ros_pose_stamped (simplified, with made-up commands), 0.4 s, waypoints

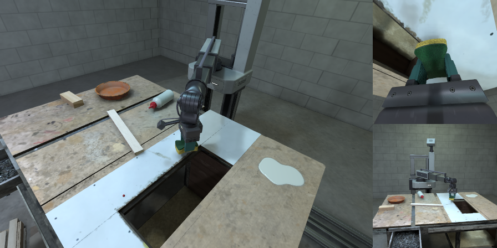R 635 324 54, 0 0 -100, -52 -85 0, 39. Camera 1059 650 552, -62 -50 -60, -66 75 6
pose: {position: {x: 0.6349, y: 0.3238, z: 0.0542}, orientation: {x: 0.962, y: -0.271, z: 0.000, w: 0.001}}
gripper: {position: 0.0393}

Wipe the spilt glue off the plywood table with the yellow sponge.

pose: {position: {x: 0.5788, y: 0.4152, z: 0.0533}, orientation: {x: 0.986, y: -0.164, z: 0.001, w: 0.002}}
gripper: {position: 0.0385}
